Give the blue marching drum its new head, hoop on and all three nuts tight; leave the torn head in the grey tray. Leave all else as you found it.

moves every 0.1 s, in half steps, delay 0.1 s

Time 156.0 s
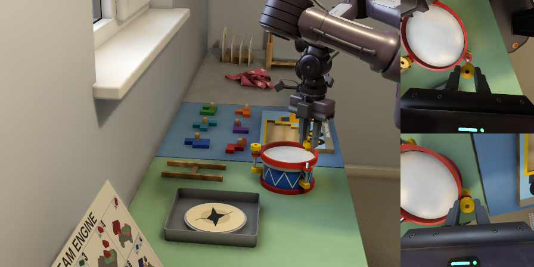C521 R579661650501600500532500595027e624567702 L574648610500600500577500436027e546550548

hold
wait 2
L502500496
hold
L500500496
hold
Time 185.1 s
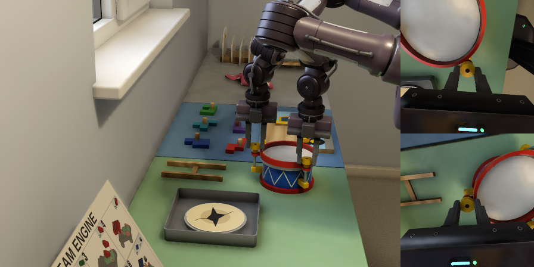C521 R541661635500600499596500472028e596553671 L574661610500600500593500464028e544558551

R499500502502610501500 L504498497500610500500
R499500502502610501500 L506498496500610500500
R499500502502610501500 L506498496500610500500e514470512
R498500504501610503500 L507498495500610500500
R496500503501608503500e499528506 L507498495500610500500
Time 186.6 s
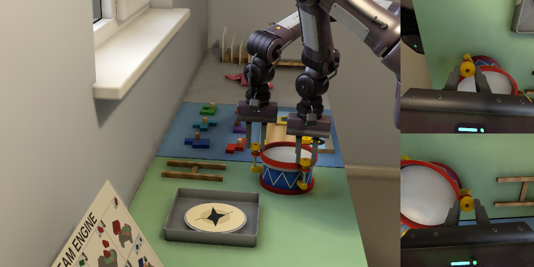C521 R541661635500600500402500522027e596565677 L573661610500600500405500531028e559535562

R499500502500610500500e496502496 L504498496497610501500e511494510
R500500500500608500500e496498494 L504500497500608500500e501502503
R498500499500608500500e496504496 L503500499500608500500e501500503
R498500499500608500500e497504496 L501498498500608500500e498502499
R500500500500610500500e498508499 L500498500498610499500
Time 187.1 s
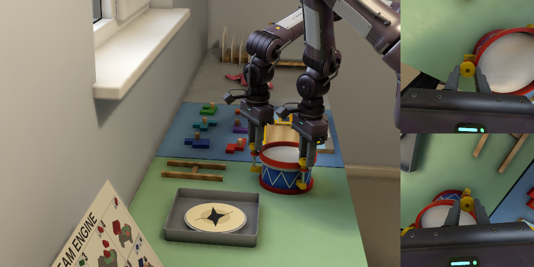C521 R541661636500600500468500595027e596564677 L573661610499600500478500597028e562532564

R503500499500608500500 L502498501500610500500
R504498497500584500500 L500498500500584500500
R504498497500540500500 L500498500499540502500
R504498497500510500500
hold
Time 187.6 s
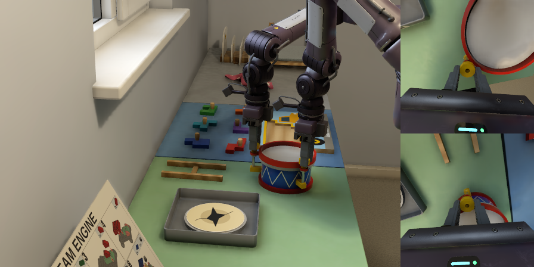C521 R541661636500600500536500593027e597568678 L573662610500600500546500589028e567529566

hold
R502500496500500500512 L500498500500498500511
hold
hold
L498498499
hold
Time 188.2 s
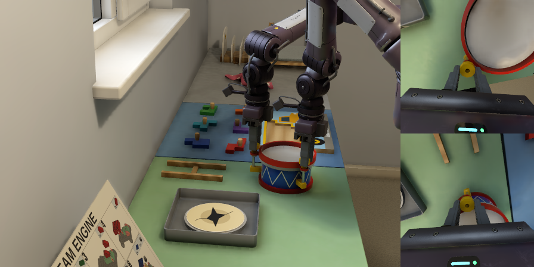C521 R541661636500600500536500593028e596568678 L573661610500600500546500589032e566529566

R503498499
R503498499500478500500e499490497 L501498498499476502500
R503498499500438500500 L503498499500432500500
R501498498500412500500 L503500499500402500500
R501498498500404500500e495476487 L502500496500394500500
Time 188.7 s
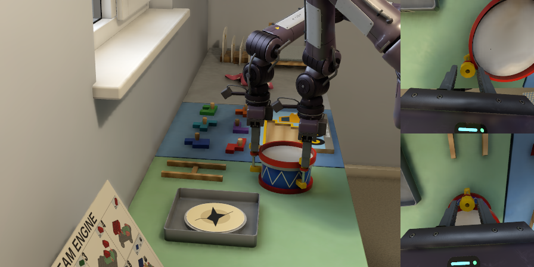C521 R541661636500600500498500600039e596565677 L573661610500600500503500600039e563532564

R501498498500402500500 L501500498500392500500
R501498498500402500500 L503500499500392500500
R503498499500404500500e495478484 L503498499500392500500
R503498499500404500500 L501498498499392502500
R503498499500404500500e495476482 L501500498499392502500
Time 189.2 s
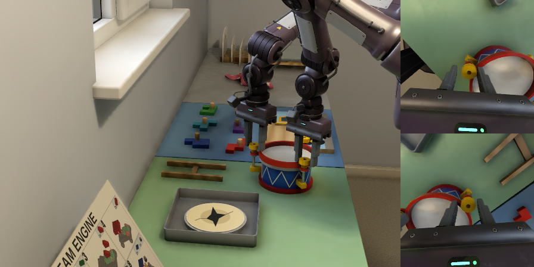C521 R541661636500600500425500566039e596559674 L573661610500600499422501563039e556538560

R503498499500402500500 L503500499502392501500
R500498500500402500500e496472480 L503498499502392501500e480528486
R501498498500404500500 L501498498500394500500
R503498499500404500500e499492493 L501500498500394500500
R503500499499404502500e499508502 L503500499500392500500
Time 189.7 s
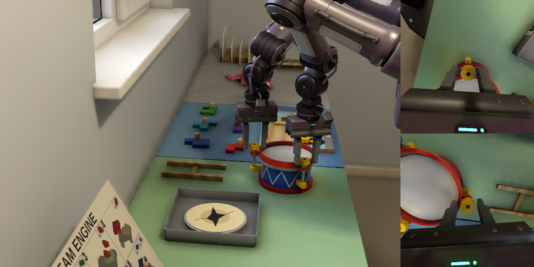C521 R541661636500600500402501480039e595552670 L573661610501600500406501467039e550546556

R503500499499404502500e498504499 L503500499500392500500
R502498501500402500500e498504499 L503498499499392502500
R500498500500402500500e496506498 L503498499499392502500
R501498498500404500500e497502496 L503500499500392500500
R503498499500404500500e498504499 L501500498500392500500
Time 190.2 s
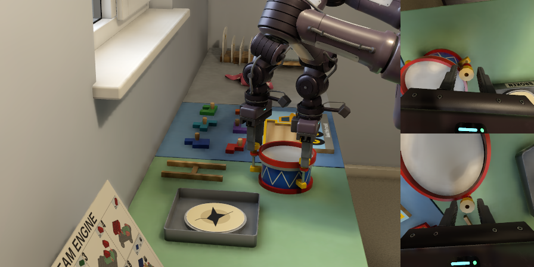C521 R541661636500600500456500410039e596552670 L573661610500600500479500402039e546554552

R503500499500402500500 L501498498500392500500
R503500499500402500500e498502499 L502498501500392500500e493524492
R503498499500404500500e499506502 L503500499500392500500
R503498499499404502500e498504499 L503500499500392500500
R501498498500402500500e498504499 L500498500500392500500e498508499
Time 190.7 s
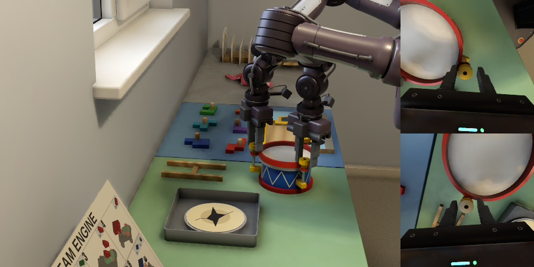C521 R541661636500600500545500411039e596552670 L573661610501600500572500431039e543561550

R500498500500404500500 L501498498499394502500e502498505
R502498501500404500500e497502496 L503500499499394502500e499506502
R503498499500424500500 L503500499500416500500e498506499
R503498499500464500500 L500498500500460500500
L501498498500490500500
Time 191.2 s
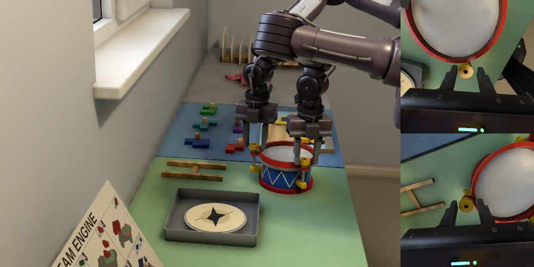C521 R541661636500600500595500470039e596551670 L573661610500600500599500512039e543563550

hold
hold
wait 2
L504498502
hold
hold
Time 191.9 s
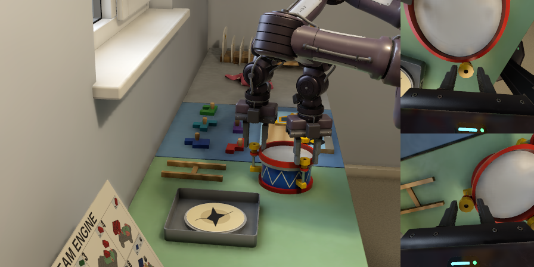C521 R541661636500600500595500470039e596551670 L573661610500600500599500513039e543563550

hold
R501500498500500500461 L501500498500500500461
hold
hold
R503498499
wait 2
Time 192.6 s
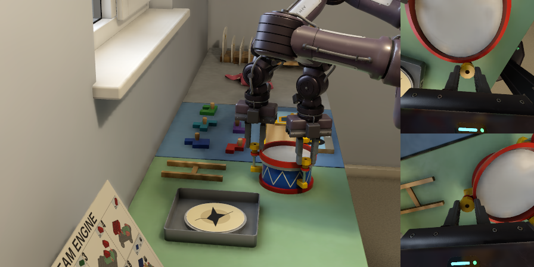C521 R541661636500600500595500470027e596551670 L573661610500600500599500513027e543563550

R503498499500524500500 L503498499500522500500
R503498499500566500500 L503498499500564500500e504482504
R503498499500594500500 L503498499500592500500
R502498501500602500500 L503498499500602500500
R502498501500604500500 L503498499500602500500e509474509
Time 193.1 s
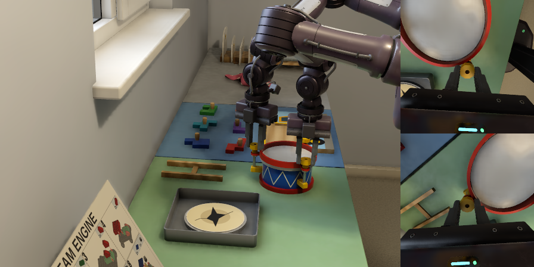C521 R541661636500600500575500434027e596554672 L573661610500600500596500472027e544560551

R500498500500604500500 L503498499500602500500
R500498500500604500500 L503498499500602500500
R501498498500604500500 L503498499500602500500e511474510
R501498498502604501500 L504498497500602500500
R500498500500606500500e497518501 L504498497500602500500
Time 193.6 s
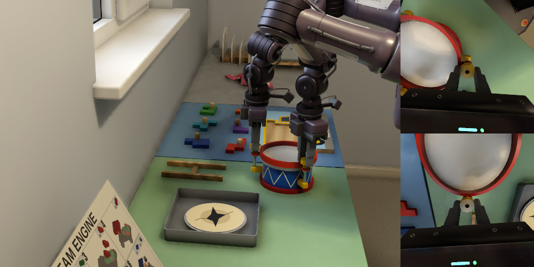C521 R541661636500600500487500401027e596563676 L573661610500600500532500405027e546553553

R502498501500606500500e498508499 L504498497500602500500
R500498500502604501500e497502496 L504498497500602500500e517470515
R500498500502604501500e497500496 L504498497500602500500
R500498500502604501500e496496494 L504498497500602500500
R502498501502604501500e496500494 L504498497498604499500
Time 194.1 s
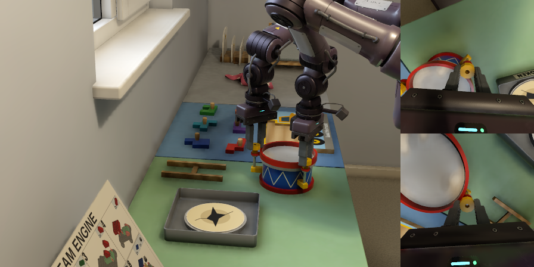C521 R541661636500600500410500457027e596565677 L573662610500600500441500420027e551545556

R500498500502604501500e496498494 L504498497500602500500
R500498500500604500500e497502496 L504498497500602500500
R500498500500604500500e497500496 L504498497500602500500
R500498500500606500500e495504493 L503498499500602500500
R500498500500606500500e496498494 L503498499500602500500
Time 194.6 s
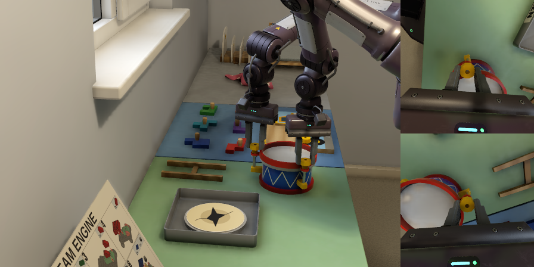C521 R541661636500600500414500551027e596565677 L573662610500600500400500503027e556538560

R501498498500604500500 L503498499499602502500
R500498496500606500500e495504493 L503498499499604502500
R500498496500586500500 L504498502500582500500e504498506
R499498493499542502500 L505498503501542498500
R498498490499512502500 L506498505
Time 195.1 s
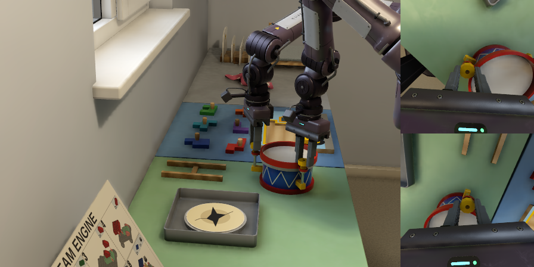C521 R541661637501600501491499600029e596565677 L572662609499600499441501581027e561533563

hold
hold
R500498491497502501540 L505498507503504499540
R500498491497502501540 L505498507503504499540
R500498491499502502540 L505498507503504499540
R500498491499502502540 L504498506503504499540
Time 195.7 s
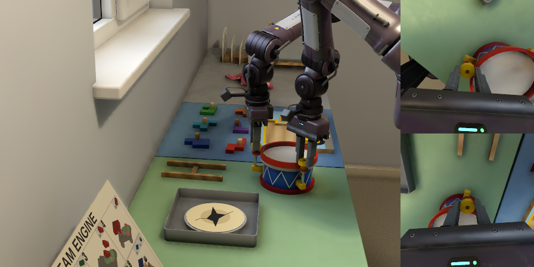C521 R541661637501600501493499600029e596565677 L572662609499600499442501582027e561533563

R502498496500500500528 L502498501503502499540
L501498498500502500532
hold
R503500499
R503490499 L503492499
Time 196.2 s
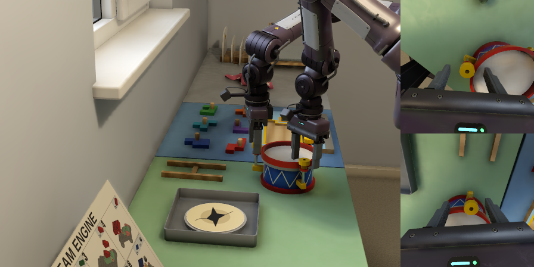C521 R541661636501600500493500600070e596565677 L573662610500600499444501583068e561533564

R503474499e503482499 L503476499
R513454502e511464505 L499460493
R530440506e523448516 L495446482
R551438514e538452532 L492442471
R568446520e549452540 L488446461
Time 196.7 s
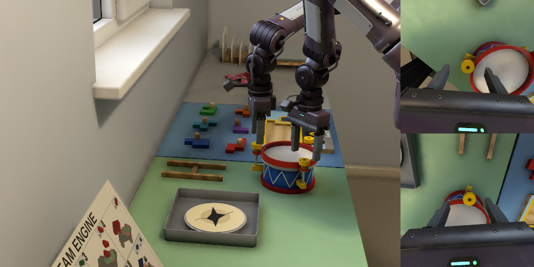C521 R544653637500600500493500600070e599558679 L572654609500600499444500583070e563528558

R575456524e557452539 L483452454
R575460524e558464540 L480456450
R568466520e551482536 L483464454e500486437
R548474515e538490528 L486474464e487502445
R530486508e522496515 L491484478e485508462
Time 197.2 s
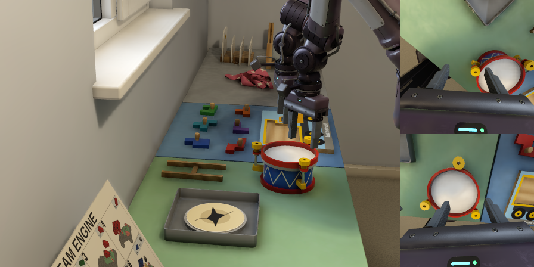C521 R563640643500600500493500600070e614547690 L568641597500600499444500583070e565520541

R512494504e508498506 L496494489e492504485
L499498497500500500500e498500499
hold
hold
hold
